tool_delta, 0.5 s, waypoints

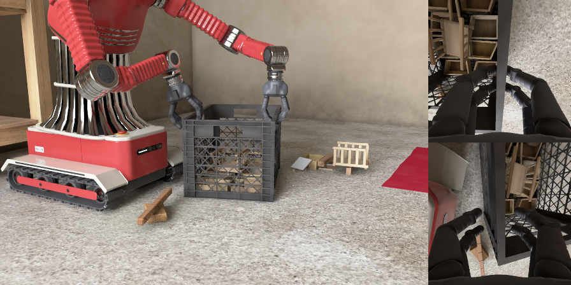R -92 238 1552, 32 94 13, 94 -30 -18, 56, tips 19 -38 147, 18 34 147, -18 30 147, -18 -39 147. L 224 238 1556, 0 100 0, 98 0 -19, 6, tips 18 13 146, 18 -9 145, -18 -10 145, -18 12 146. Camera 511, 0 20 98, 100 1 0

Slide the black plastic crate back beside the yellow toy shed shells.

R500500500500500500482t500510500i500491500m500491500r500510500 L500499499501500501494t500473484i500536475m500536475r500461475
